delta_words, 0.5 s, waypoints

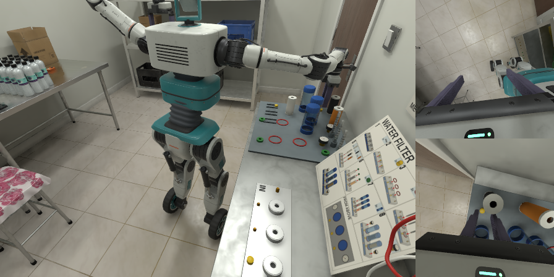R 618 570 1072, 0 100 0, -22 0 -98, 36. L -255 257 1320, 0 100 0, 85 0 -53, 128. Base. Camera 633, -2 59 80, 100 3 0

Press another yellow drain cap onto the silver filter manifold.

R right 1 down 38 away 8 tipaway 0 L right 0
